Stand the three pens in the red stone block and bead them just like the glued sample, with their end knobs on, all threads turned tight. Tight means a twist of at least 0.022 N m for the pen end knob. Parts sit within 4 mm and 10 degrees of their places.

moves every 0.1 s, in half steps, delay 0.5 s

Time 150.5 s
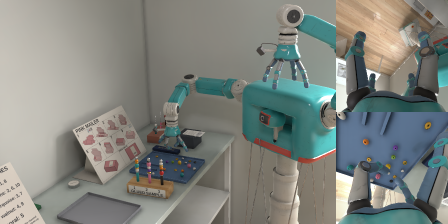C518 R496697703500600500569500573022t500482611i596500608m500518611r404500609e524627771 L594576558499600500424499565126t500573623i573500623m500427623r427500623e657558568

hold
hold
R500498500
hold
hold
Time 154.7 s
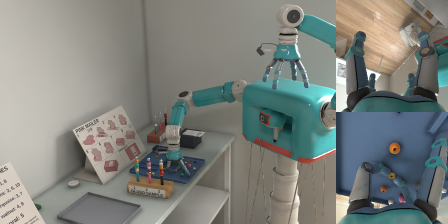C518 R498719685500600500571500570012t500487610i594500610m500513610r405500610e517646753 L594576558499600500424499565126t500573623i573500623m500427623r427500623e657558568

R501480503t500501499m500498499r504500503
R499456502i495500504r502500501
R498432506i498500502r499500499
R492414531500506500500
R486408563500512500500i502500498r496500497
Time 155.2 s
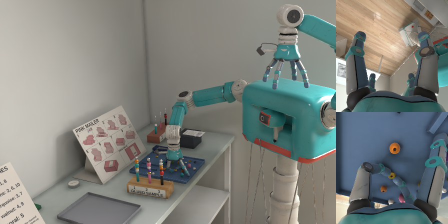C518 R498718685500600500571500570012t500488611i593500611m500512610r408500613e517646753 L594576558499600500424499565126t500573623i573500623m500427623r427500623e657558568

R478408585500516500500
R474412599500518500500
R471420606500522500500
R469428612500524500500
R468438618501526498500
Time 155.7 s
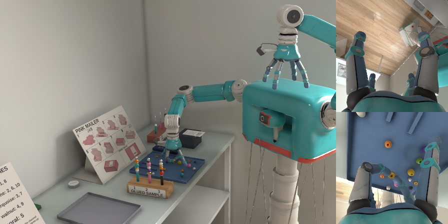C518 R496703690500600500573500568012t500487611i588500616m500513610r414500616e517639757 L594576558499600500424499565126t500573623i573500623m500427623r427500623e657558568

R466448622501528498500
R465458625500530500500
R466470630502532501500
R465480632502532501500
R466488630500530500500
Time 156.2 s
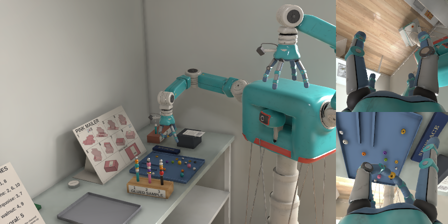C518 R489682718500600500585501553012t500487611i587500616m500513610r412500615e528620776 L594576558499600500424499565126t500573623i573500623m500427623r427500623e657558568

R465494632500528500500
R463498631502526501500
R466498623502522501500
R472498611502516501500
R479498584502510501500
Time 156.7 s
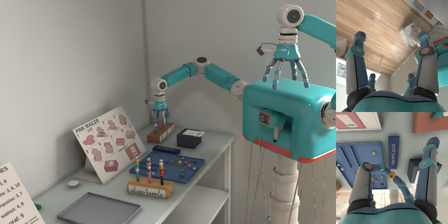C518 R480673753500600500596500526012t500487611i586500616m500513610r412500615e542606785 L594576558499600500424499565126t500573623i573500623m500427623r427500623e657558568

R488498551500506500500
R494498523
hold
R500498500502500501500
R500496500
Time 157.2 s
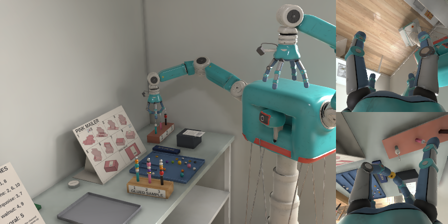C518 R471673785500600500600500506012t500487611i586500616m500513610r412500615e543606786 L594576558499600500424499565126t500573623i573500623m500427623r427500623e657558568

hold
hold
R502498501
hold
hold
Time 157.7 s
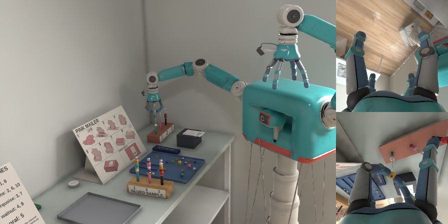C518 R470673790500600500600500505012t500487611i586500616m500513610r412500615e541608786 L594575558499600500424499565126t500573623i573500623m500427623r427500623e657558568

hold
R504510499
R507520498
R507524498
R504520499
R503516499
R502512501
R502506501
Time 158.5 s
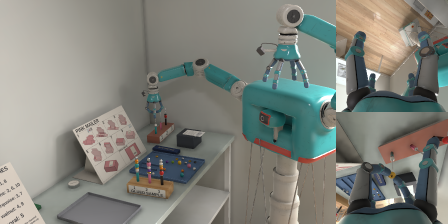C518 R470675790500600500600500505012t500487611i586500616m500513610r412500615e542608786 L594576558499600500424499565126t500573623i573500623m500427623r427500623e657558568

hold
hold
hold
hold
hold
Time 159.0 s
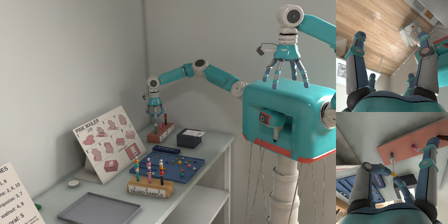C518 R471680789500600500600500505011t500488610i586500616m500512610r412500615e542609786 L594576558499600500424499565126t500573623i573500623m500427623r427500623e657558568

R501496503
hold
R499494502
hold
hold
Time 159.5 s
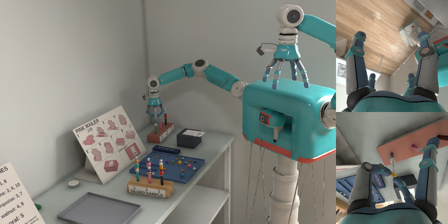C518 R471680789500600500600500505011t500488610i586500616m500512610r412500615e542609786 L594576558499600500424499565126t500573623i573500623m500427623r427500623e657558568

R502498501
hold
hold
hold
R501498503
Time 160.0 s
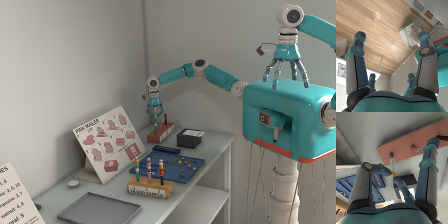C518 R471679789500600500600500505011t500488610i586500616m500512610r412500615e541609786 L594576558499600500424499565126t500573623i573500623m500427623r427500623e657558568

R501498504
R501498504
Rm500498499
hold
hold
hold
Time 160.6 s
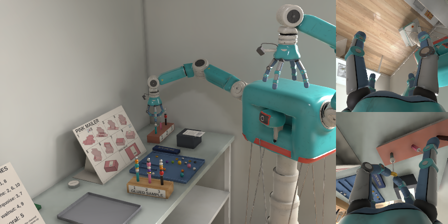C518 R471679789500600500600500505011t500488610i586500616m500512610r412500615e542609786 L594576558499600500424499565126t500573623i573500623m500427623r427500623e657558568

hold
hold
hold
hold
hold
